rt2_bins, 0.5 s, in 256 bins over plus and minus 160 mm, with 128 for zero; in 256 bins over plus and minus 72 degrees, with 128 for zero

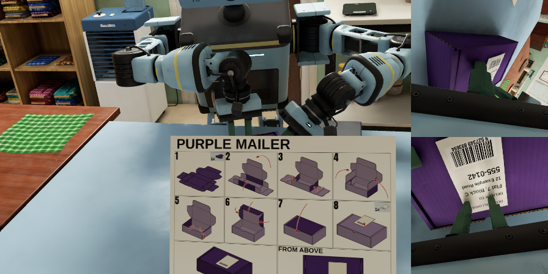R 522 9 85, 0 -1 -100, 23 -97 1, 30. L 591 96 89, 19 -74 -65, 15 -63 76, 0. Base. Camera 1635 67 695, -88 -12 -47, -8 99 -10

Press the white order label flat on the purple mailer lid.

0 153 134 129 128 128 128 184 128 128 120 128 128 128 255 128 128 128
